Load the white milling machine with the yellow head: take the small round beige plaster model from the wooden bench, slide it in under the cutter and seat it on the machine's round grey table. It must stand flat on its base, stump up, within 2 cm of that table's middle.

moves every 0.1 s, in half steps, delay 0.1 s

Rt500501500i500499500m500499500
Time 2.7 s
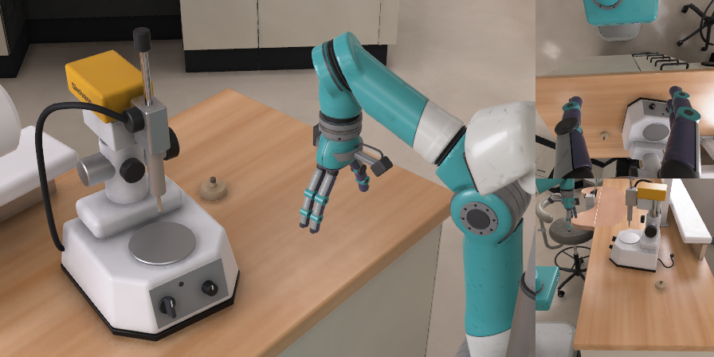C536 R524700506500600500432500427106t500437622i510562623m490562623e572678478

R498504505499506498500t500509500i500491500m500491500
R498510513496516497500t500512500i500488500m500488500
R495518521495526496500t500511500i500489500m500489500
R494524526495532496500t500509499i500490499m500490499
R491526530493536495500t500507499i500491499m500491499
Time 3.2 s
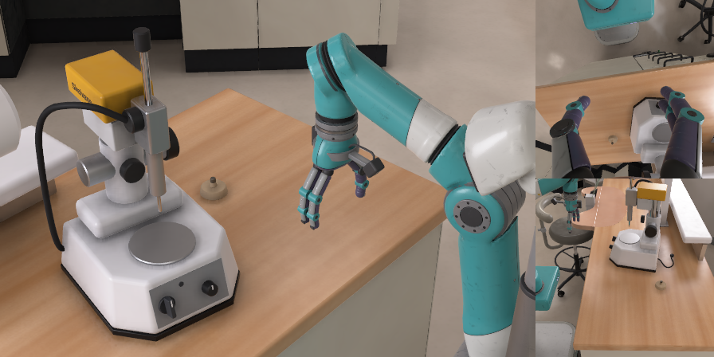C536 R524703509502600497423500437087t500448623i510550624m490550624e570679479

R491528530491538496500t500506500i500496500m500496500
R491528530491538496500t500501500
R493526529491536496500t500504501i500493500m500493500
R491526530492536498500t500499500i500498500m500498500
R491526530492538498500t500502500i500498500m500498500
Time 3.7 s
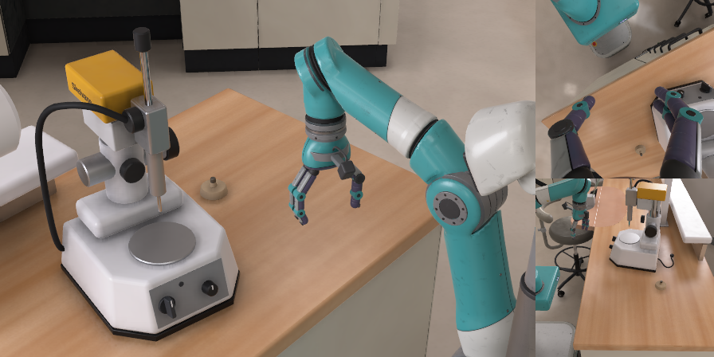C536 R521710517504599488406499467073t500455623i510542623m490542623e566680485

R491526530490538498500t500513499i500492500m500492500
R489526531490536498500t500502500i500501500m500501500
R487526532491536500500
R487526532489536501500
R487524532488536502500
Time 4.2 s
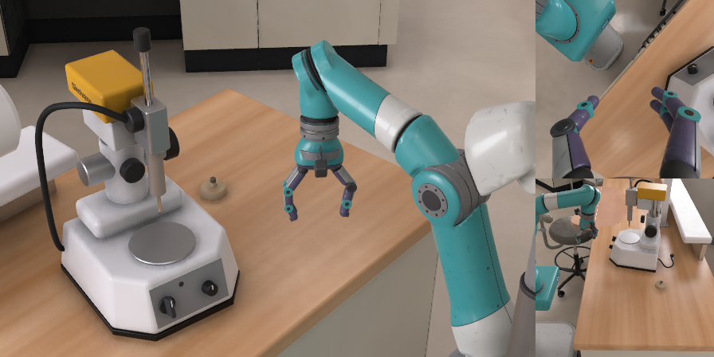C536 R518717525499598478400499501068t500458623i510541623m490541623e562682491

R488524533488536504500
R487524534488536504500
R487524534488538504500
R485524535488536507500
R486524537489536508500
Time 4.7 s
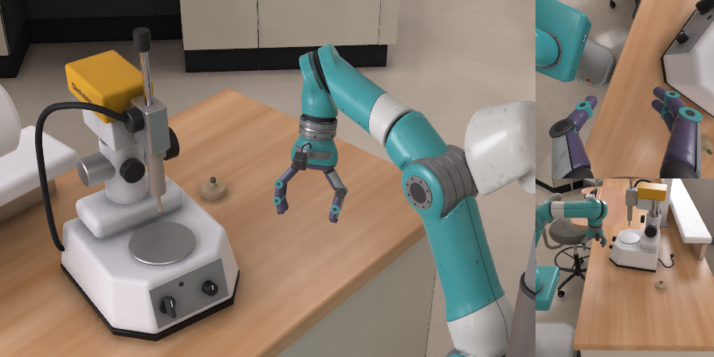C536 R514724534487594469406499534071t500457623i510542623m490542623e560686499

R484522538489536508500
R482522539487536509500
R481522542488534511500
R482522543489534513500
R481520544490534515500
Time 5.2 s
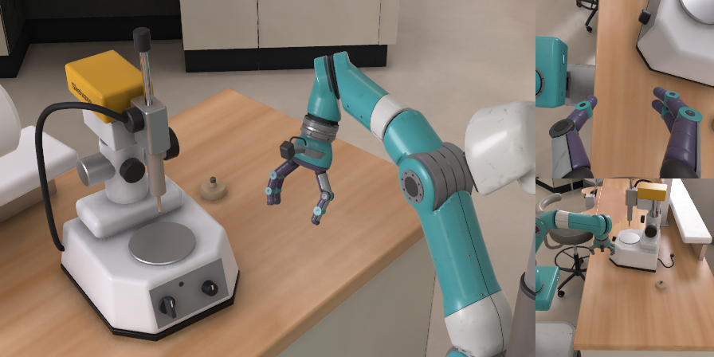C536 R509730544469588465422497563071t500457623i510542623m490542623e560689507

R480520547491534516500
R478520548491534516500
R479520550492534518500
R480520552492534520500
R479518554493534522500
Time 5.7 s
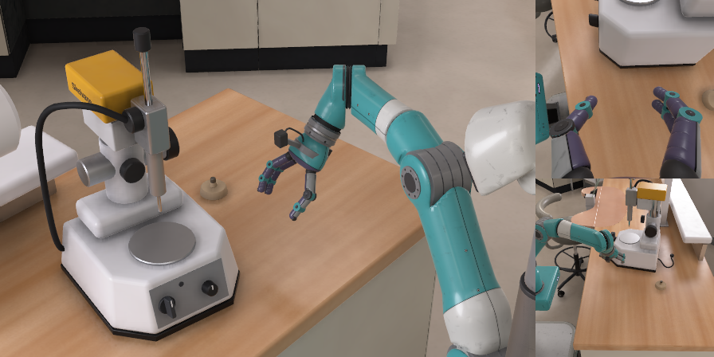C536 R503735557446579470446495584071t500457623i510542623m490542623e561693514

R478518557493532522500
R478518557496532522500
R477516560499532523500
R477514560499532523500
R478516561499532523500
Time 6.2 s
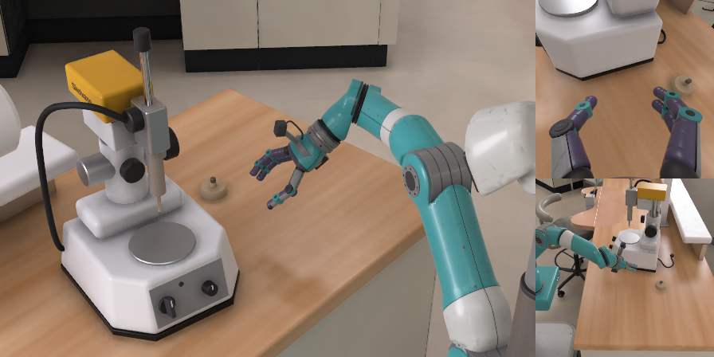C536 R497739573425564486474491596071t500457623i510542623m490542623e563696519

R480516560502532524500
R479516563503532523500
R479516563505532522500
R479516559507530521500
R483514552508526519500
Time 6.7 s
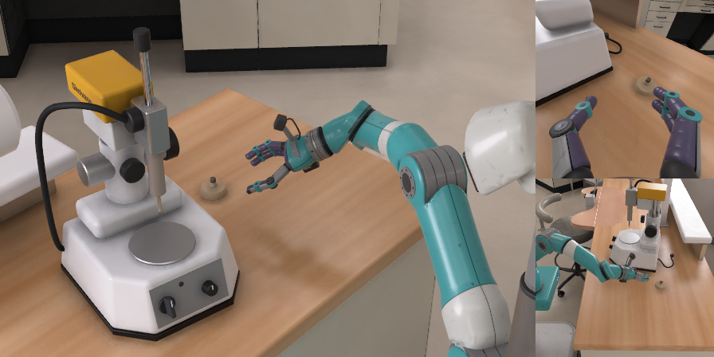C536 R491743590412547509505489599071t500457623i510542623m490542623e562701524

R484514542506522515500
R486514533506516511500
R488510520504510507500
hold
hold
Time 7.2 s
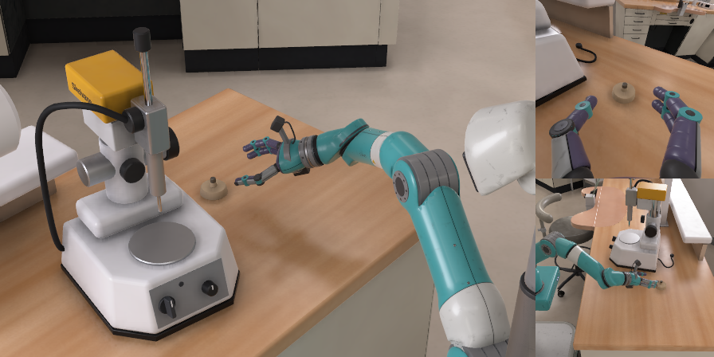C536 R488746599410537524521487597071t500457623i510542623m490542623e560705527

hold
hold
R488514502
R474528507
R464538510
R460540510
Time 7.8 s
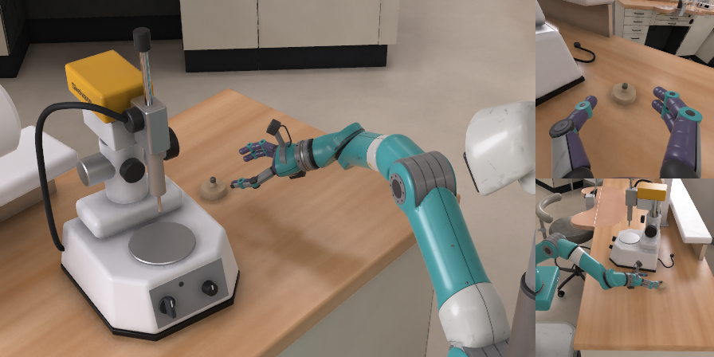C536 R485749600410537524521487597071t500457623i510542623m490542623e559707528

R462538509
R464534510502502499500
R468528508
R474522507
R480516506
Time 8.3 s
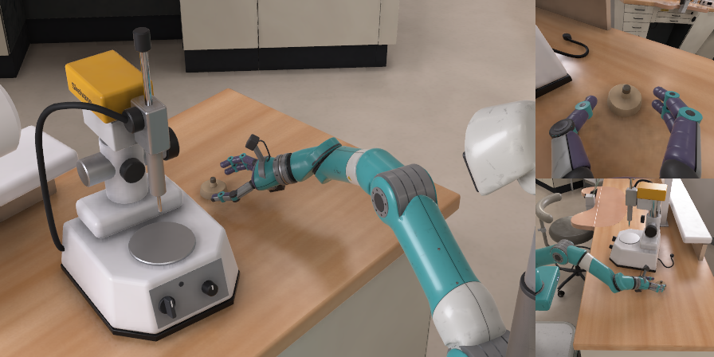C536 R475758602411538525521486597071t500457623i510542623m490542623e552716532

R484510504
R492504502
R498502501
hold
hold
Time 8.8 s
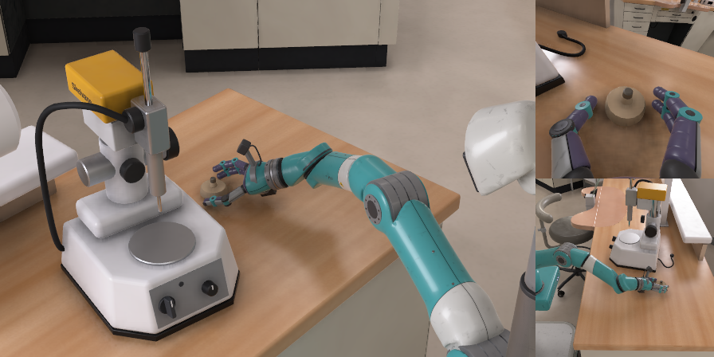C536 R472761603411538525521486597071t500457623i510542623m490542623e550719533

Rt500504500i500496500m500496500
Rt500511500i500488500m500488500
hold
Rt500509500i500488500m500488500
Ri500488500m500488500
Rt500505500i500489500m500489500
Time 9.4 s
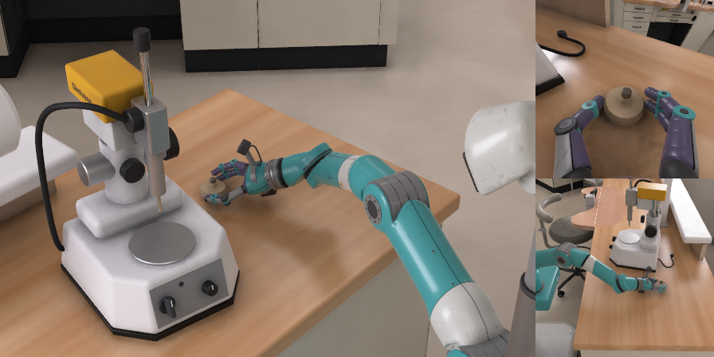C536 R472761603411538525521486597049t500467623i510530623m490531623e550719533

Rt500502499i500499499m500499499
Rt500508498i500500499m500497499
Rt500512497i500498498m500494498
Ri500496499m500491498
Rt500512498i500493499m500487498
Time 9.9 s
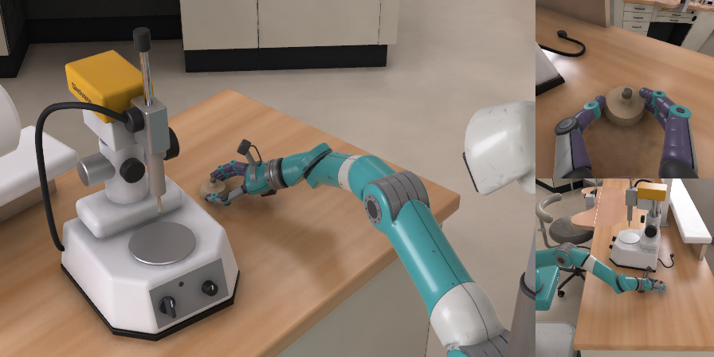C536 R472761603411538525521486597043t500470622i510524622m490531623e550719533

Rm500485498
hold
Rm500484497
hold
R499496498
R502476487500496500500
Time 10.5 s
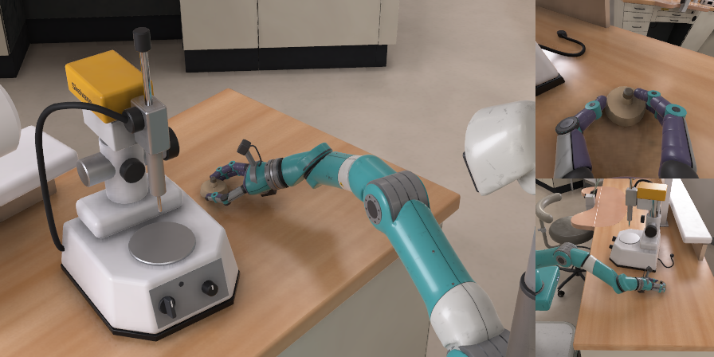C536 R472761603411538525521486597039t500471622i510518622m490531623e550719533

R507452471500492500500
R516434449500488500500
R519428429500482500500
R524428417500480500500
R525432412500480500500
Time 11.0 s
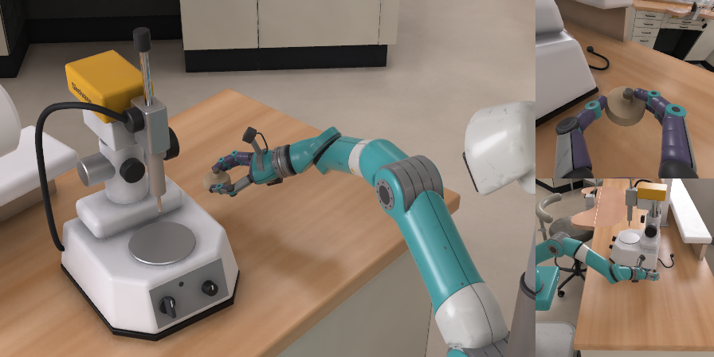C536 R475747591409537516512485598039t500471622i510518621m490531623e554707526

R526436409499480498500
R523438406497480499500
R522442405497480499500
R518446402500480500500
R515454397500480500500
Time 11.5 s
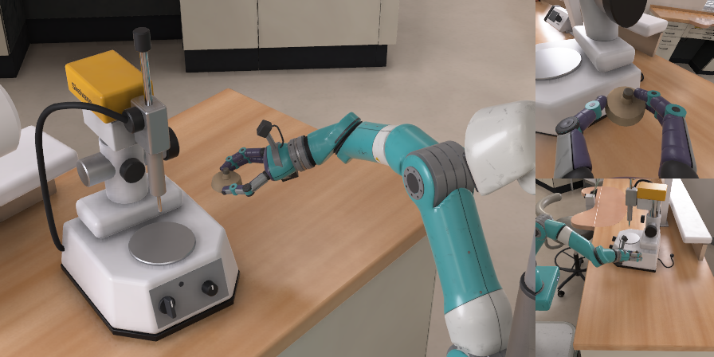C536 R482730566407537501496486599039t500471622i510518621m490531623e561691511

R511466394500480500500
R506484401499480498500
R501498413499480498500
R495506432498484501500
R492510450498488501500
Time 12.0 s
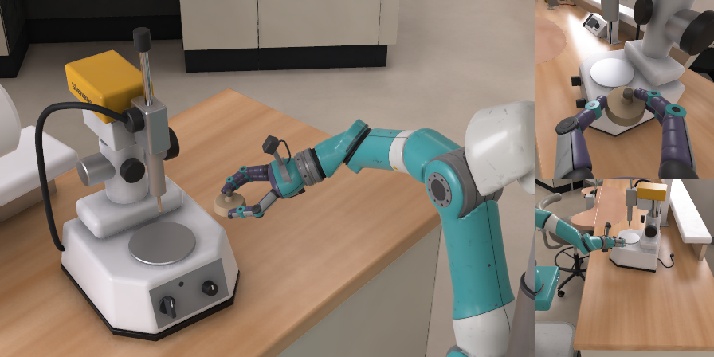C536 R484725541408538487480485597039t500471622i510518621m490531623e567683495

R493508474
hold
R499500498
hold
R497500499
R483502498
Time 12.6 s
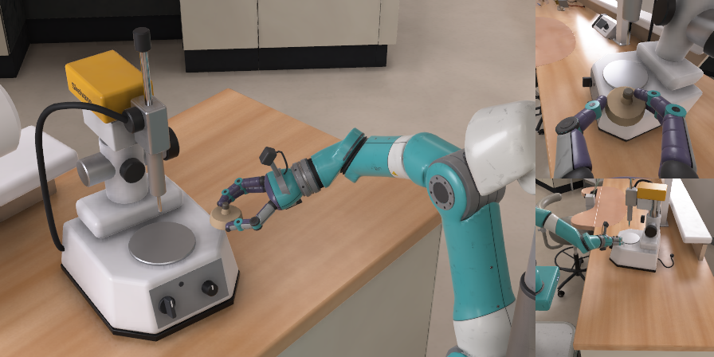C536 R482726536409537483476486596039t500471622i510518621m490531623e567682493

R468506495
R454508490
R449508489
R445508491
R445510491
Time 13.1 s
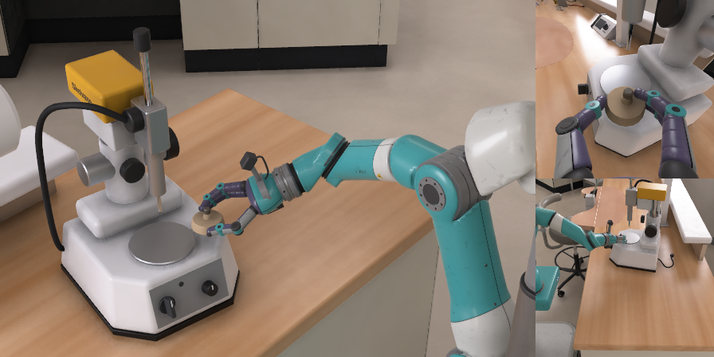C536 R473728534409537483476486596039t500471622i510518621m490531623e563683495

R450508491
R452508491
R458508493
R465508494
R472510494
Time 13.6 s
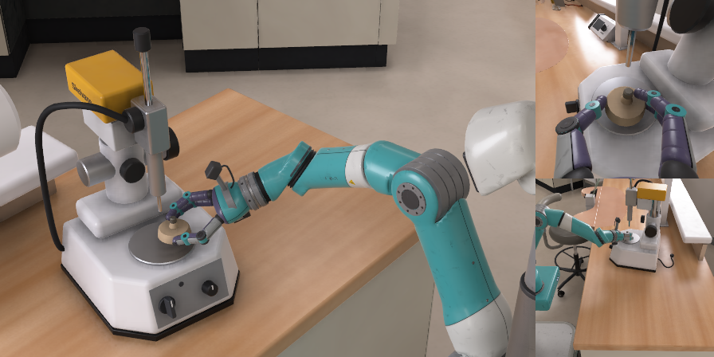C536 R460730532409538483476486596039t500471622i510518621m490531623e555687498

R480512497
R490512498
R497510499
R502508499
hold
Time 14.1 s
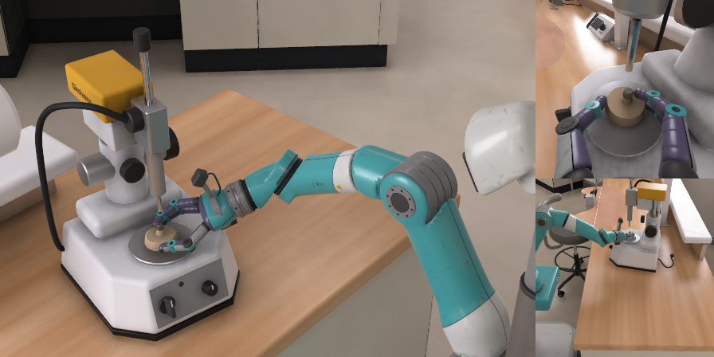C536 R455733531409537483476486596039t500471622i510518621m490531623e552688499

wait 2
Rt500505499m500492499
R500500500t500501500m500499500
Rt500498500i500502500m500501500
Rt500497500i500503500m500502500
Rt500496500i500505500m500503500
Rt500492500i500513501m500508500
Rt500488500i500521501m500513500
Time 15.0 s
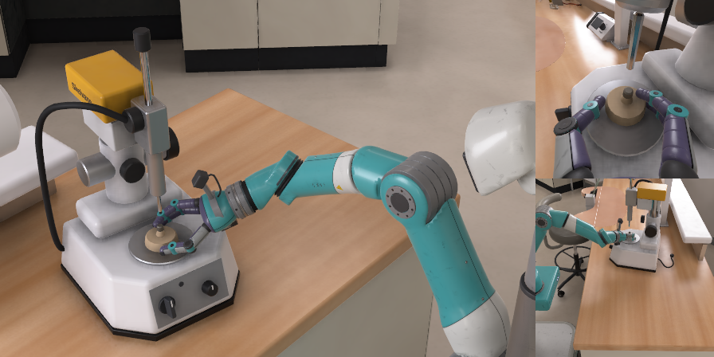C536 R456733531409537483476486596046t500467622i510521622m490535623e552688499

R504498503t500490500i500519501m500509500
R523492506m500503499
R546486510i500507500
R565480511m500499500
R575476512
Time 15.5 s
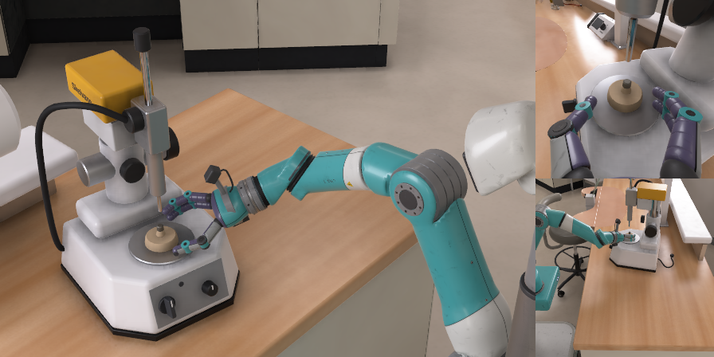C536 R462731532409537483476486596071t500456622i510541623m490543623e555687498

R580476514
R578476515
R574476515
R567478512
R558482510
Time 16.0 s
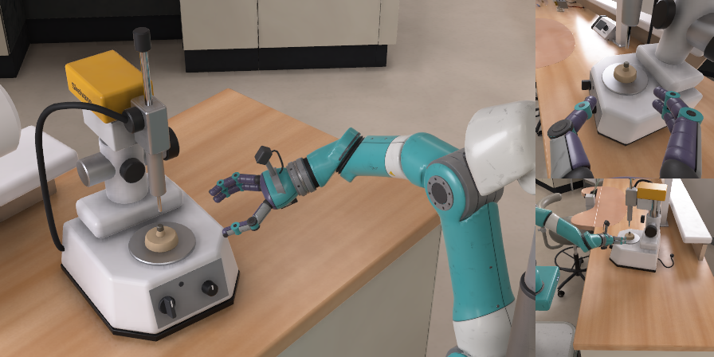C536 R482725536409537483477486596072t500456622i510543623m490543623e567682493

R542486507
R522492504
hold
hold
hold
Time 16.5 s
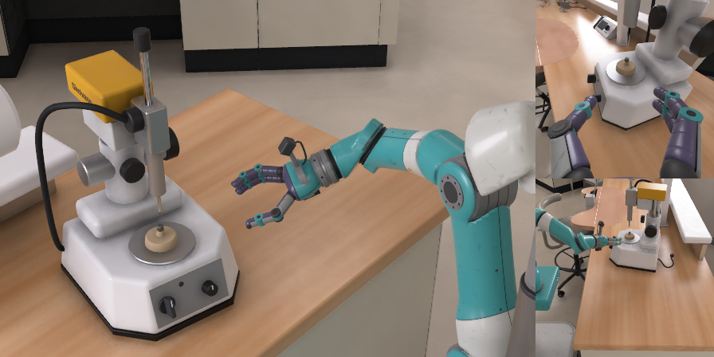C536 R490722537409537483476486596072t500456622i510543623m490543623e571681491

hold
hold
hold
hold
hold
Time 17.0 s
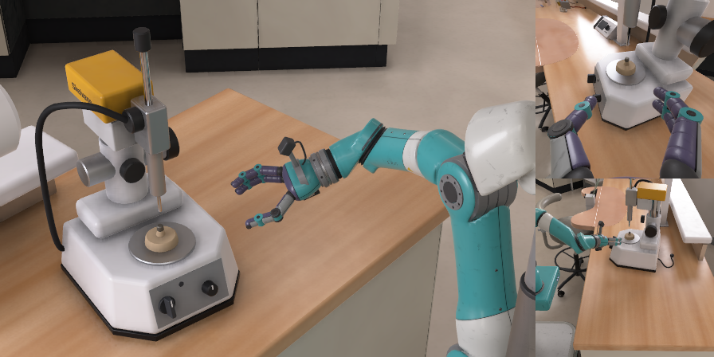C536 R490722537409537483476486596072t500456622i510543623m490543623e571681491

hold
hold
hold
hold
hold
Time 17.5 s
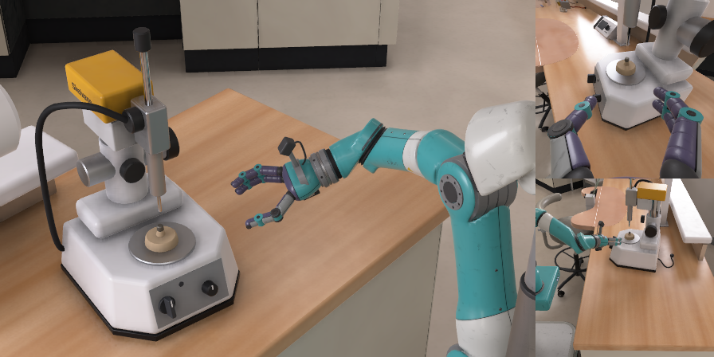C536 R490722537409537483476486596072t500456622i510543623m490543623e571681491

done
